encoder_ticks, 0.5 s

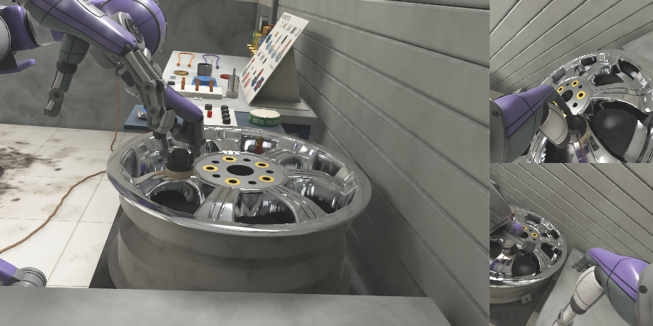R joints 150 84 -75 127 91 -93 43, 418 -310 1043, 0 0 -100, 100 0 0, 96, tips 15 -12 123, 21 106 124, 4 106 125, -13 107 122. L joints 138 0 -95 96 68 -100 114, 503 -102 906, 1 0 -100, -94 -34 -1, 13, tips 16 -28 124, 15 -68 125, 7 -44 63, -10 -43 56. Torso joints 288. Base. Camera 525 -830 1197, 12 92 -37, 99 -9 10
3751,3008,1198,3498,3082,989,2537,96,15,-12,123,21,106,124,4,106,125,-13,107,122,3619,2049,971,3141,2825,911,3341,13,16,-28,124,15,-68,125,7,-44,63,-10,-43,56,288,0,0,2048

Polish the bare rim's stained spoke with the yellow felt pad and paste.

3746,3009,1194,3500,3077,995,2537,96,15,-12,123,21,106,124,4,106,125,-13,107,122,3607,2054,965,3135,2816,921,3331,1,17,-42,120,17,-54,121,7,-44,63,-10,-42,57,292,0,0,2048
